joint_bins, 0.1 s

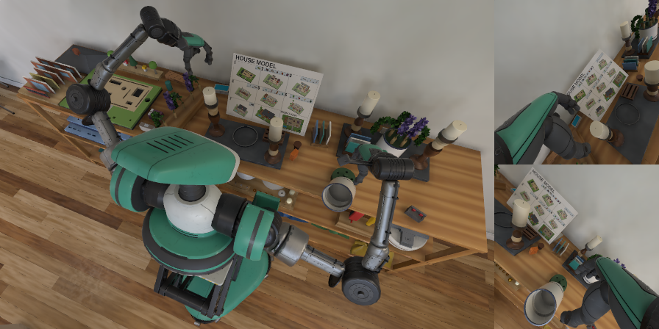R joints 147 105 -83 119 101 -103 8, 341 -430 1117, 1 -1 -100, 99 16 1, 78, tips 15 0 124, 20 93 127, 4 93 125, -12 98 122, -28 98 106. L joints 146 51 -88 94 106 -89 25, 492 173 1219, 0 0 -100, -92 40 0, 64, tips 14 -7 125, 24 -86 126, 7 -86 125, -10 -40 66, -21 -39 60. Torso joints 173. Base. Camera -127 -265 1815, 45 20 -87, 37 -93 -2

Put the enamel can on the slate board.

128 128 128 128 128 128 128 247 128 133 131 128 128 128 128 126 128 128 128 128 128 130 127 128 128 128 128 128 128 128 171 128 128 128 128 128 128 128 128 128 128 128 128 128 128 128 128 128 128 128
